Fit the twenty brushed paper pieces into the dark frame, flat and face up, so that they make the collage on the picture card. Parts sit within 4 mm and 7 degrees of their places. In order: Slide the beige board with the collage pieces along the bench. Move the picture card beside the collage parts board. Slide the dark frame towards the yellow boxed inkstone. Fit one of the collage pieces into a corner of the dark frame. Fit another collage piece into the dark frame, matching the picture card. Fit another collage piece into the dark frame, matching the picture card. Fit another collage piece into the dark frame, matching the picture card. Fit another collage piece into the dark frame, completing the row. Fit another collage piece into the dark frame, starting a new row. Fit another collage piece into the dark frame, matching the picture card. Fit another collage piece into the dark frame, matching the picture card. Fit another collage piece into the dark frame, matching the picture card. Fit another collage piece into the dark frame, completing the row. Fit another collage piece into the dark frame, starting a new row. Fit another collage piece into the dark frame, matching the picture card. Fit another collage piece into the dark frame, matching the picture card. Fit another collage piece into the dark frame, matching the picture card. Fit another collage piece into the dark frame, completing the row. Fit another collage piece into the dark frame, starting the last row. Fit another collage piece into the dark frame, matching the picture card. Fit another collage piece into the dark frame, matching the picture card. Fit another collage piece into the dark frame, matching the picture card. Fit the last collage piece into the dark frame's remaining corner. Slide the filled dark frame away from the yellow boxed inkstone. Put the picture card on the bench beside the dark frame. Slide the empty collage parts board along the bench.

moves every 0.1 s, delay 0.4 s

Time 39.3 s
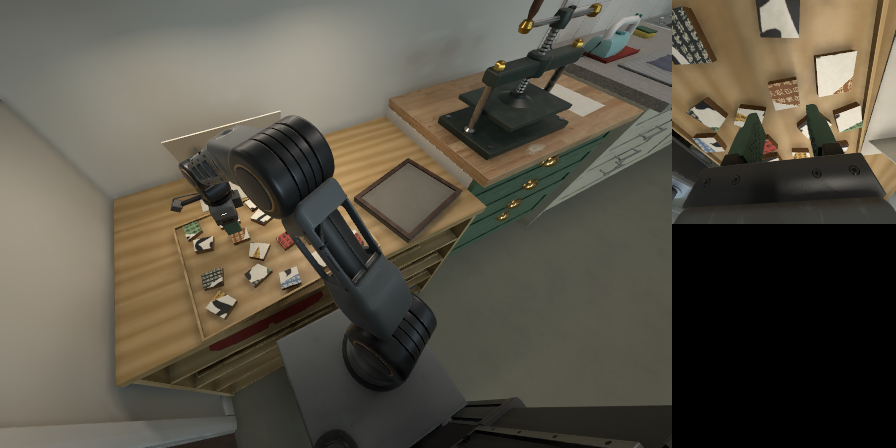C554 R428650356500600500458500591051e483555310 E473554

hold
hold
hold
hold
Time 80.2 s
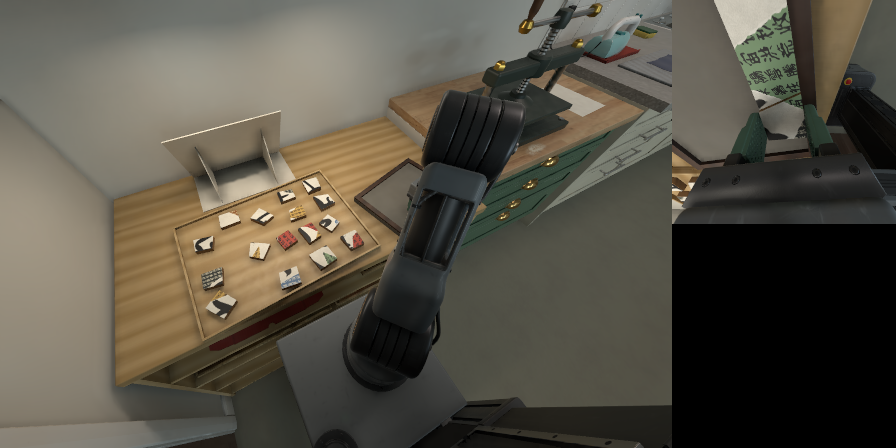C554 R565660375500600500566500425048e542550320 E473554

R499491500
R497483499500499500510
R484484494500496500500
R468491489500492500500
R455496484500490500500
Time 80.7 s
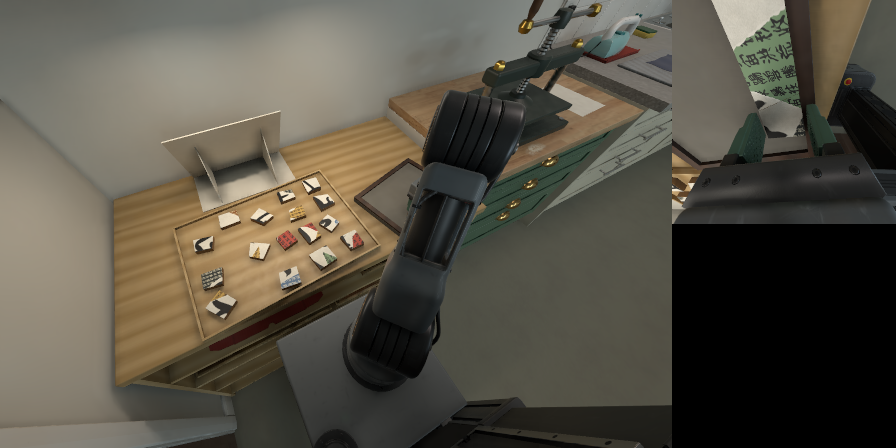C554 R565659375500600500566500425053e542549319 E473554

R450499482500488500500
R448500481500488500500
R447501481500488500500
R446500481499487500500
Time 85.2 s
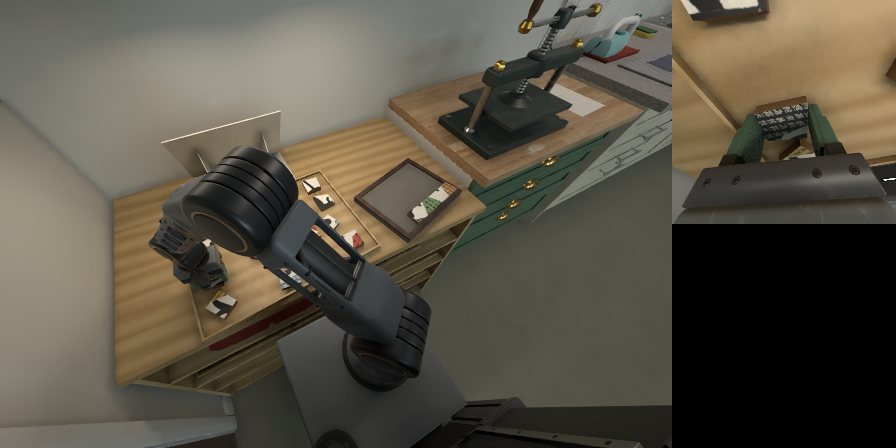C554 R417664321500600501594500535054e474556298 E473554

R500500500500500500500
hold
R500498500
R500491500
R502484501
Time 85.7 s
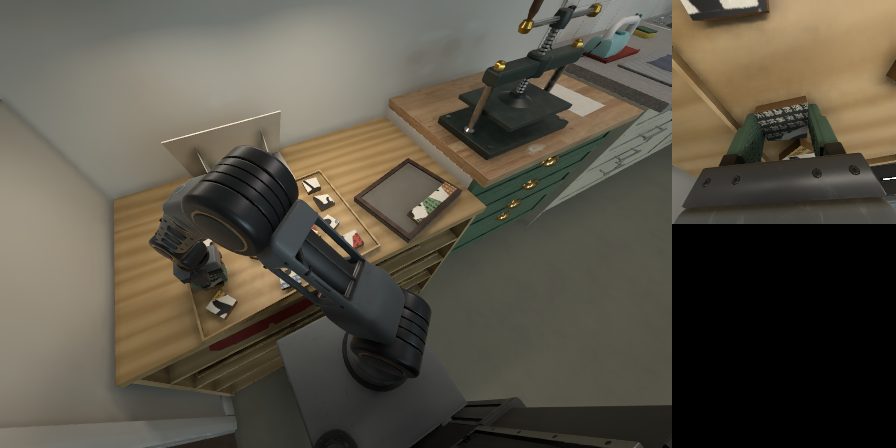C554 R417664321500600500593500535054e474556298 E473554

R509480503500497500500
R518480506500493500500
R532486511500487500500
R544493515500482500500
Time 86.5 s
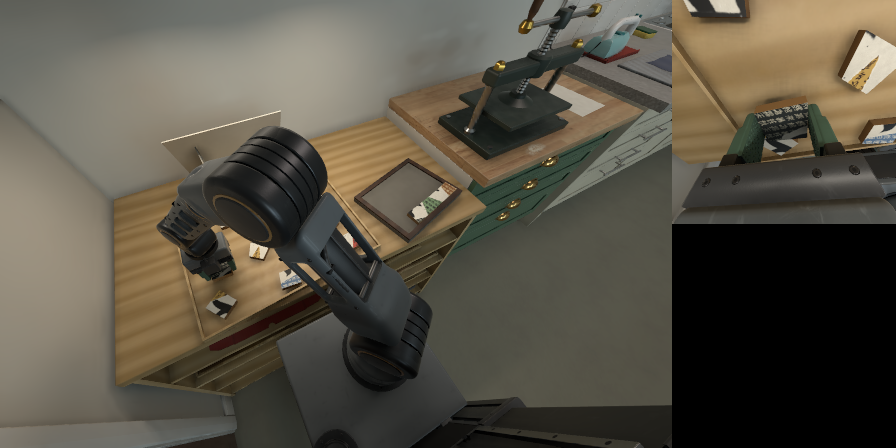C554 R433654327500600500584500555054e486547297 E473554

R551500517501480499500
R550501517501480499500
R551501517500480500500
R551500517500480500500
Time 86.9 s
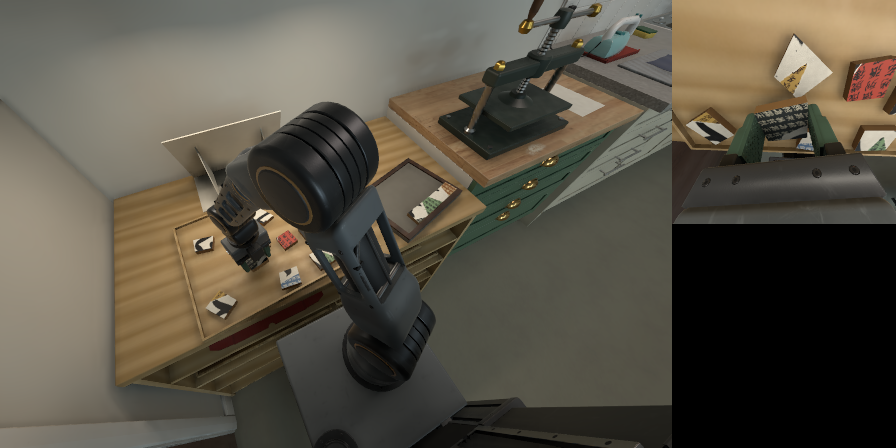C554 R452654333499600500566501575054e498542297 E473554

R551500517501480499500
R551500517501480499500
R551500518500480499500
R551500518500480499500
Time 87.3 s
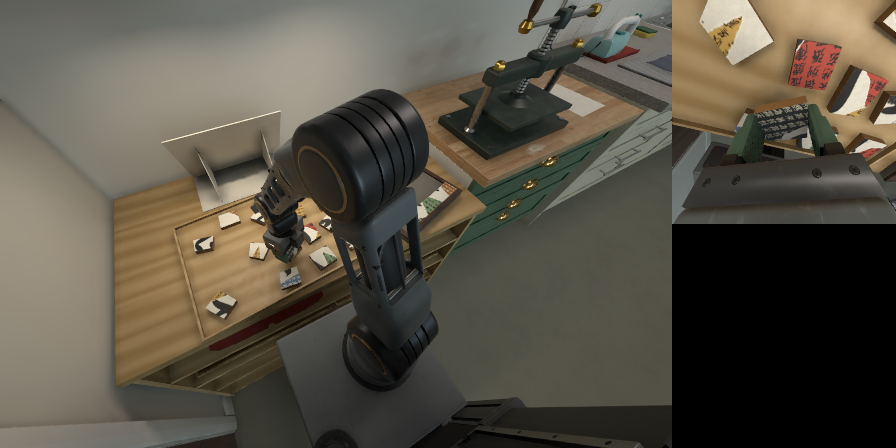C554 R476654341499600500538501593054e508539297 E473554

R551500517501480499500
R551500517501480499500
R551500517500480499500
R551501518500480499500
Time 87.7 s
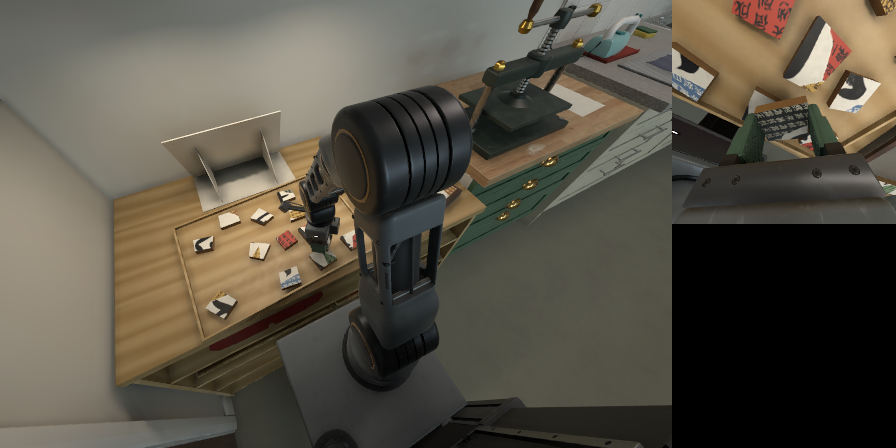C554 R495654347499600500513501599054e516538298 E473554

R552500518500480499500
R551500517501480499500
R551500518501479499500
R551500518500480499500
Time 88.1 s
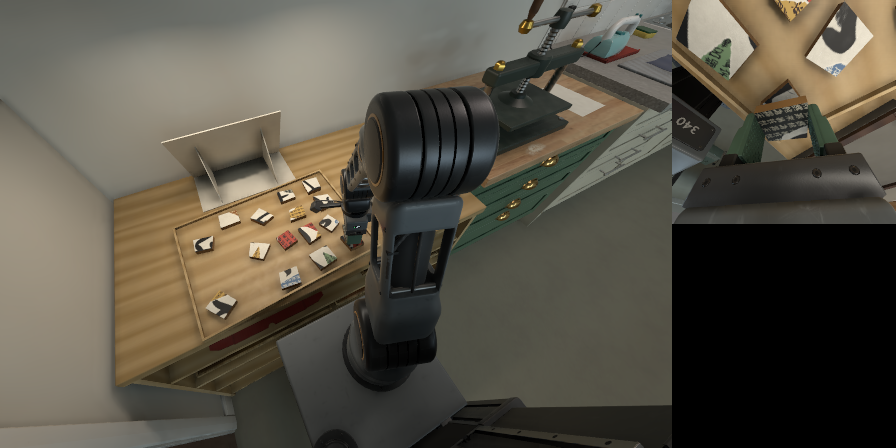C554 R517654355499600500483500598054e522539301 E473554

R549501517500481499500
R544503515500483499500
R534505512500487499500
R522507508500491499500
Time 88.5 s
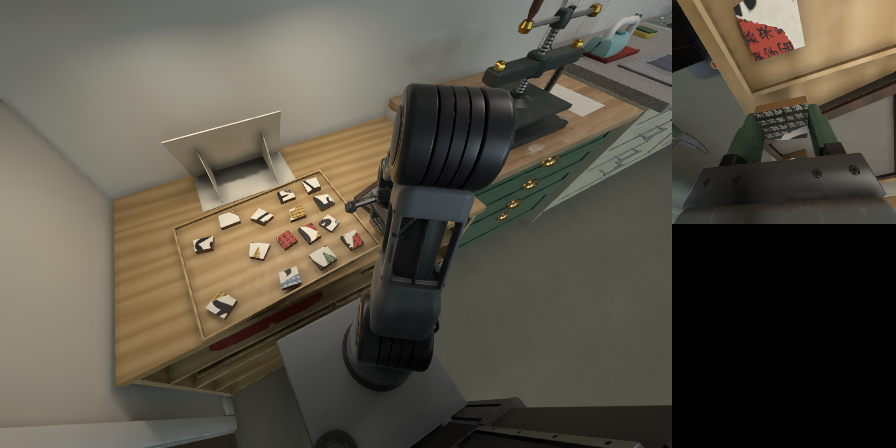C554 R539654362499600500454500589054e529541306 E473554

R511505504
hold
hold
hold
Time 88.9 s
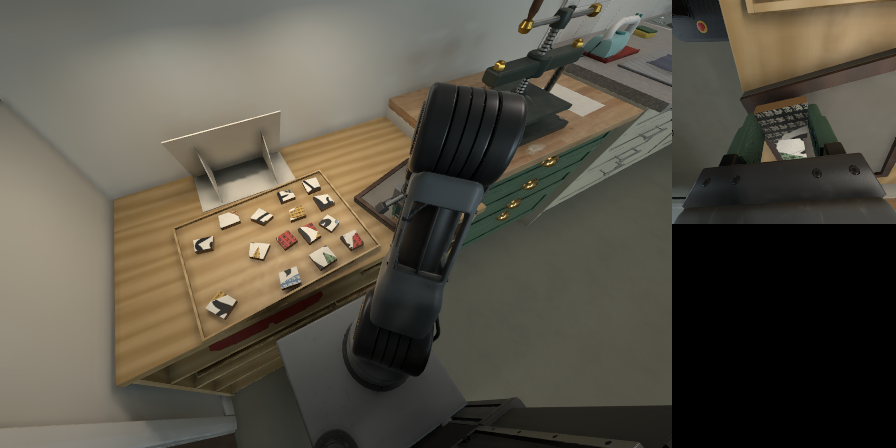C554 R553656367500600499437500578054e535544312 E473554

hold
R500504500
R501507500
R502507500
R503504500
R502503500
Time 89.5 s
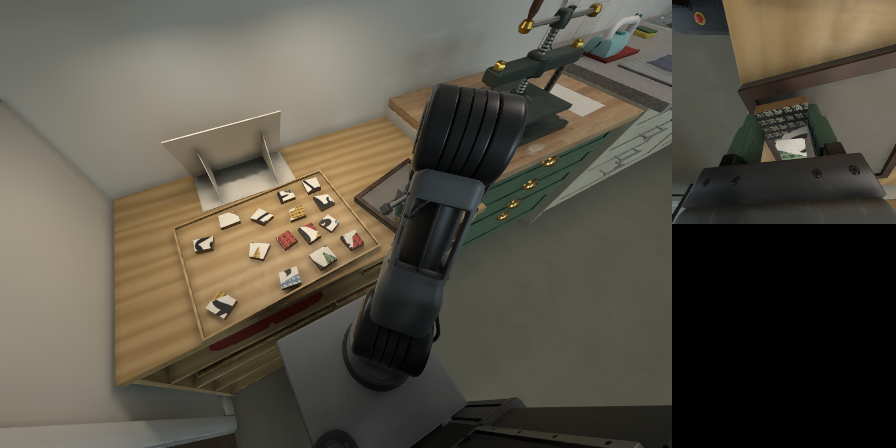C554 R554657367500600500437500577054e536545313 E473554

R500504500
R500505500
R500505500
R500504499
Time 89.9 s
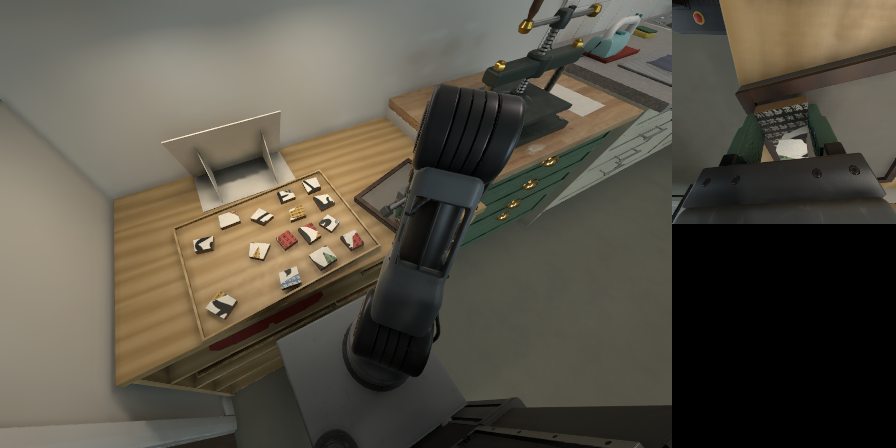C554 R555659367500600500437500577054e537546314 E473554

R500502498
hold
hold
hold
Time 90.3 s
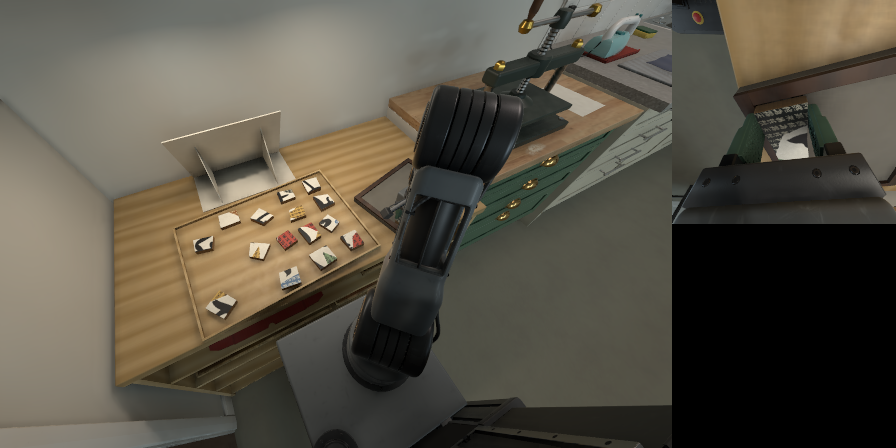C554 R555661367500600500437500577054e537546315 E473554

R500501499500500500505
hold
hold
hold
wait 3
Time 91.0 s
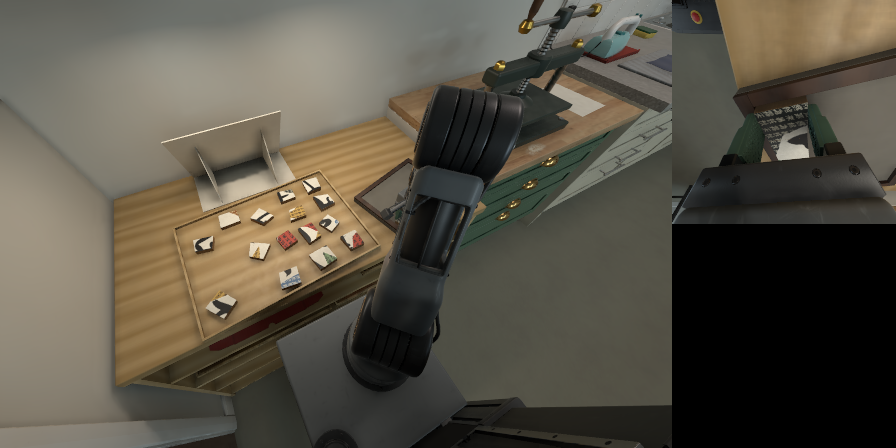C554 R555661367500600500437500577057e537546315 E473554

hold
R500492499
R498484499
R488482500500501500500
R474486501500502500500
R460492503500502500500
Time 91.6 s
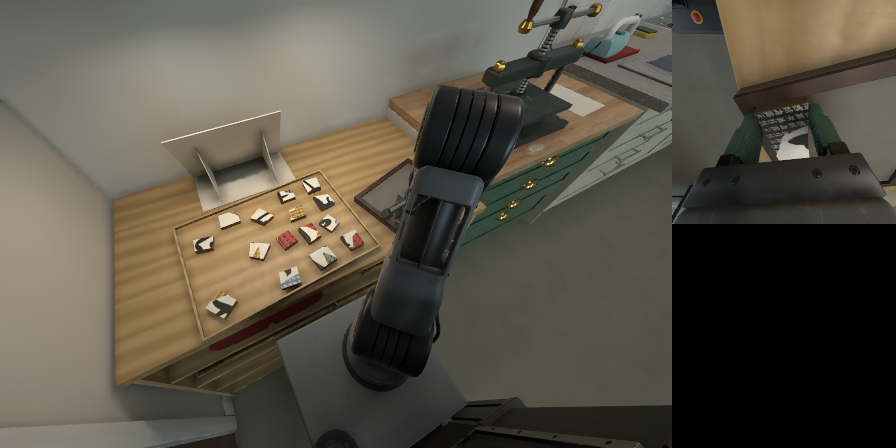C554 R555659366500600500437500577059e537546314 E473554

R449497502500502500500
R445500502500502500500
R444500502500502501500
R445500502500502501500
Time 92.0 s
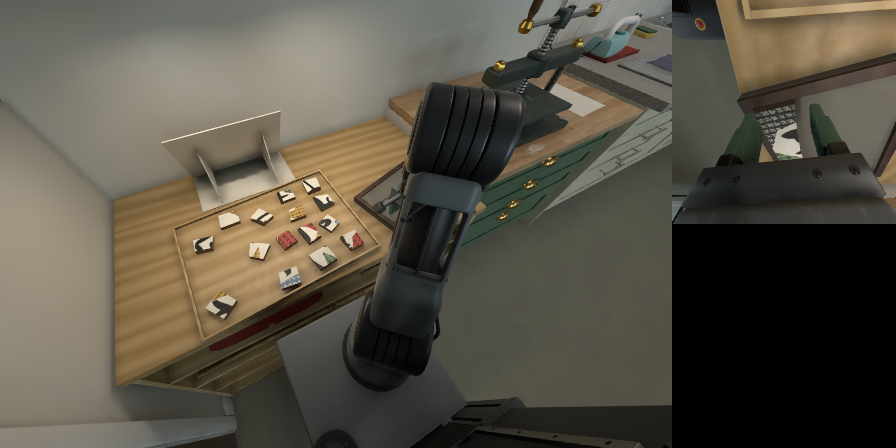C554 R545654367500600500438500579059e532543310 E473554

R445500503500503501500
R444500503
R444500502500502501500
R444500502500503500500
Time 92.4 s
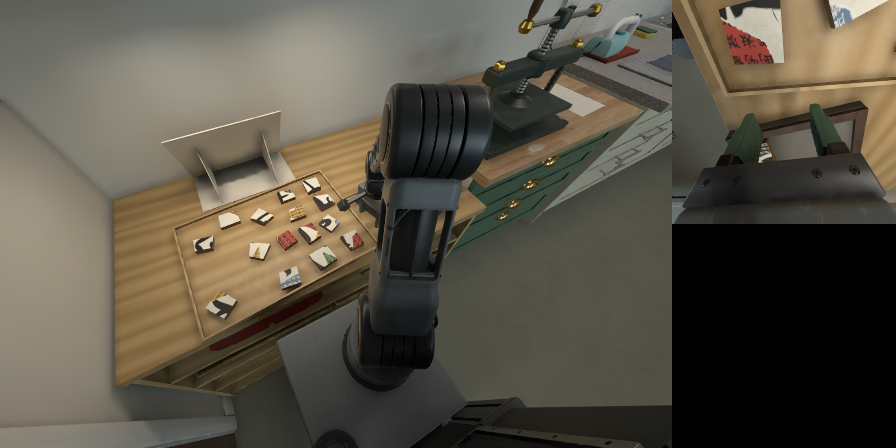C554 R518654368501600500441500581059e523542310 E473554

R445500503500503500500
R444500503500502501500
R445500502500502501500
R444500503500502501500
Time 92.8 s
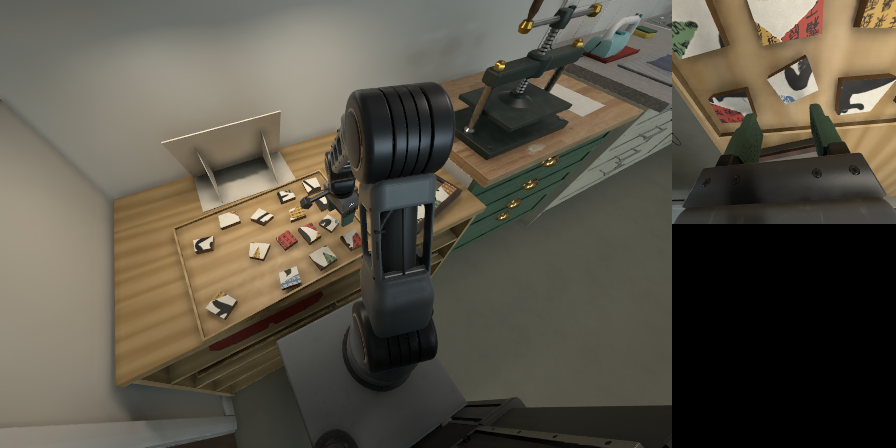C554 R498654368501600500444500583059e514543311 E473554

R444500503500502501500
R444500503500503501500
R444500503
R444500503500502501500
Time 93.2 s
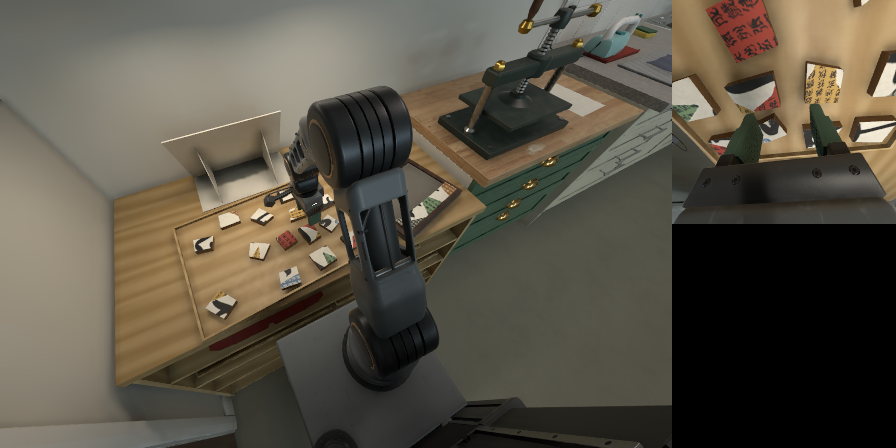C554 R471654370501600500447500585059e504547314 E473554

R445500503500503501500
R444500502500503500500
R445501502500502500500
R447502502500502501500
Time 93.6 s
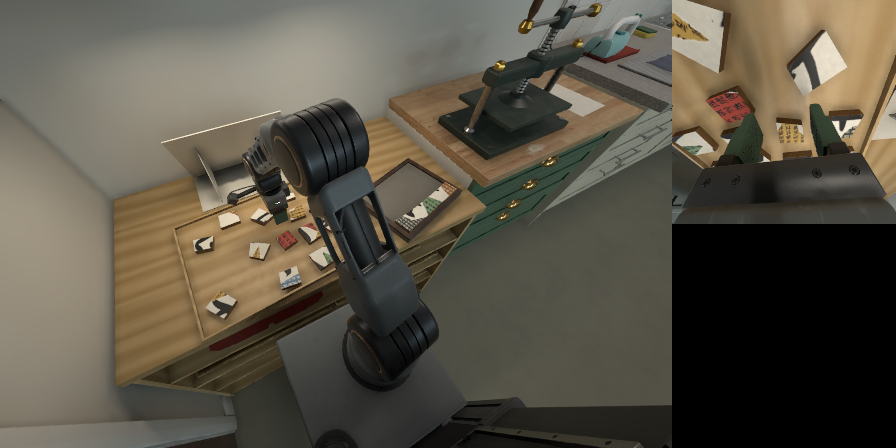C554 R450654370500600500450500586059e492553317 E473554

R453504503500502501500
R464507502
R478510501
R491507501500501501500
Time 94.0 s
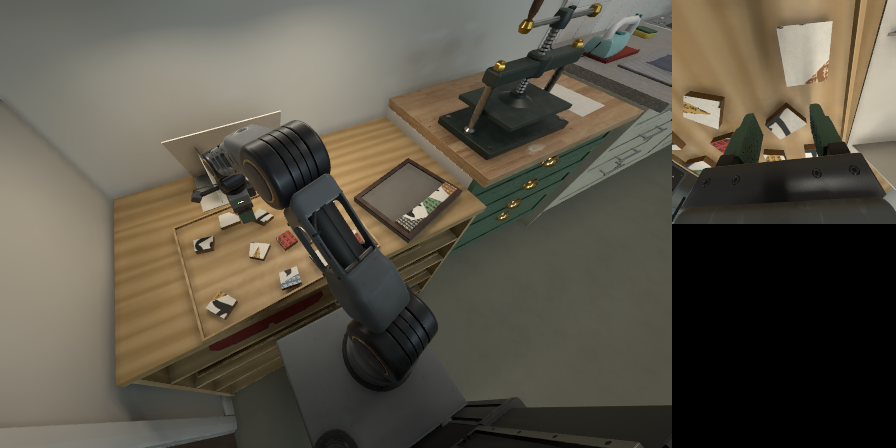C554 R424654371501600500454500589059e480564320 E473554

R497503501
hold
hold
hold
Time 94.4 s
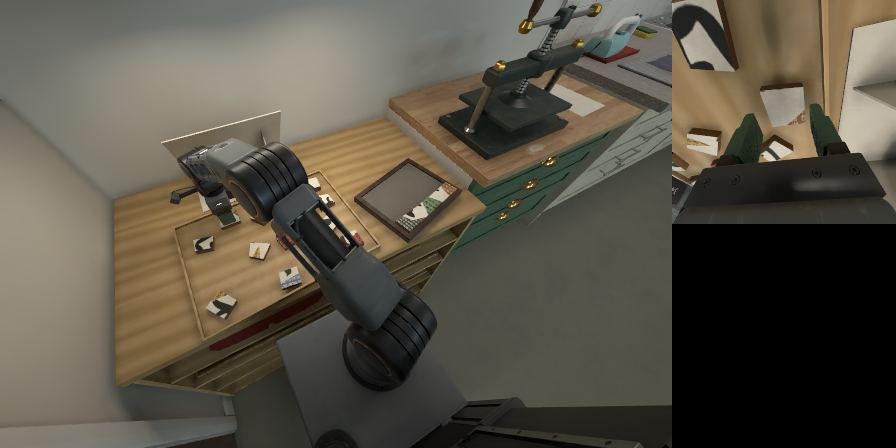C554 R415658372500600500455500589059e474572321 E473554

R500507500
R500515500
R500516500
R500511501
R501506500
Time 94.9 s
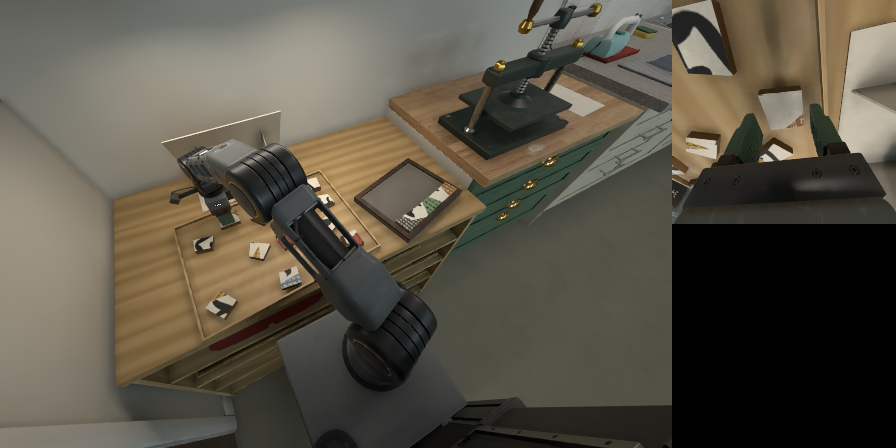C554 R415660372500600500455500589059e473572322 E473554

hold
hold
R500499501501500500489
hold
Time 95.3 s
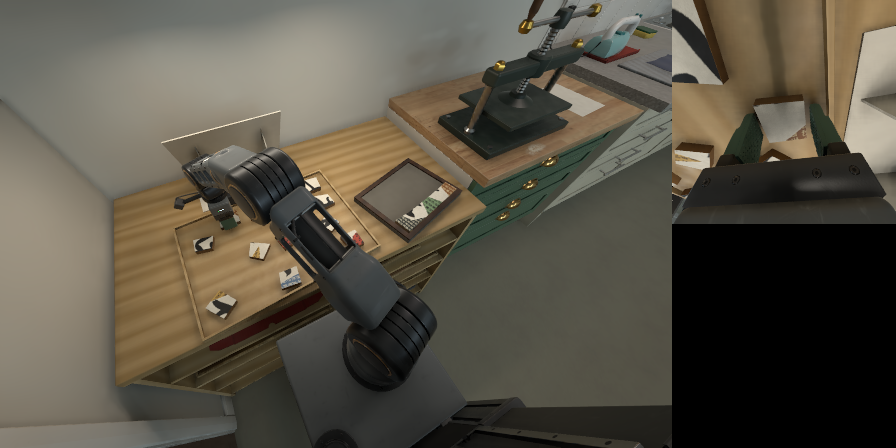C554 R415664372500600500455500589059e472575322 E473554

hold
hold
hold
hold
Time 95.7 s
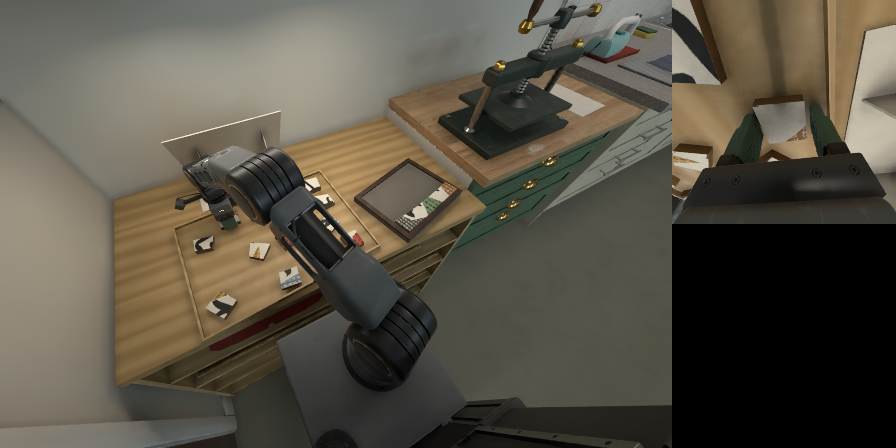C554 R415664372500600501455499589059e472575322 E473554

hold
hold
R500492500
R501483500
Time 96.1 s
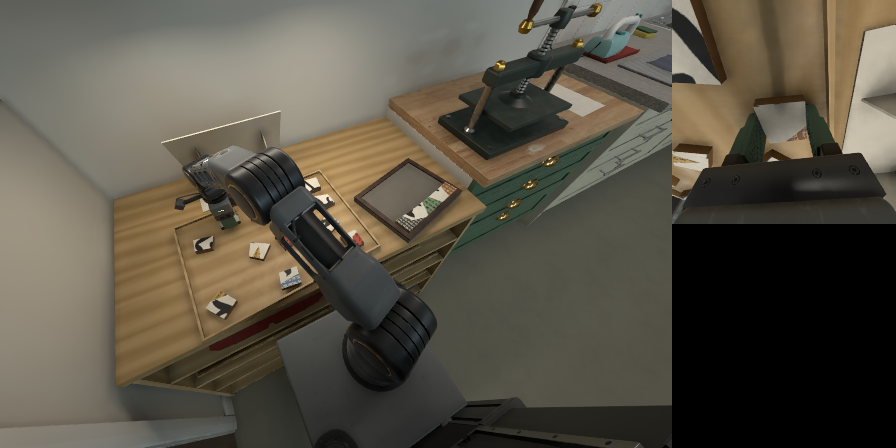C554 R415664372500600501455499589050e472575322 E473554

R509478502500502500500
R521479504499505500500
R536486508499508500500
R548494511500510500500
R553499513500511499500
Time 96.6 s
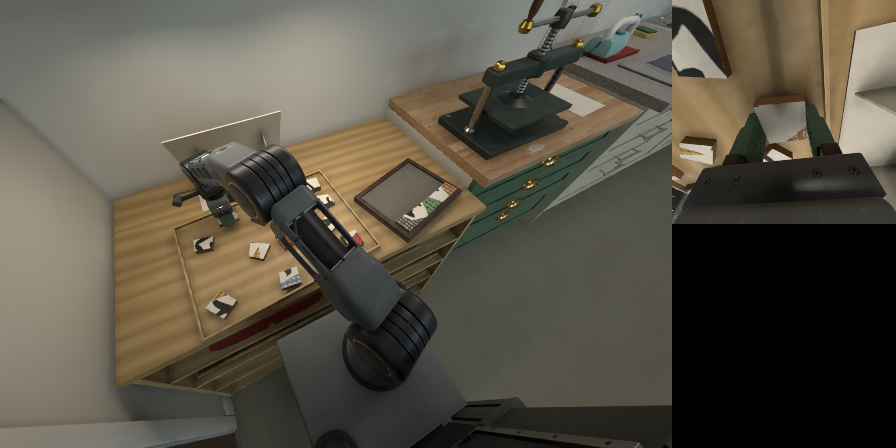C554 R418657372500600501457499590050e474571321 E473554

R553500513500511499500
R553500512500512500500
R554500512500512500500
R554500512500511500500
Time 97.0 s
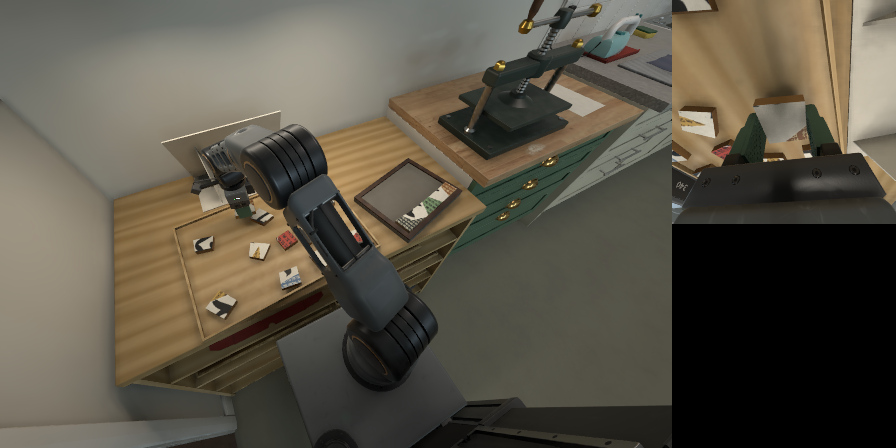C554 R435654376500600500469500595050e484562322 E473554

R553500513500511499500
R553500513500512499500
R553500512500512499500
R554500512500511500500
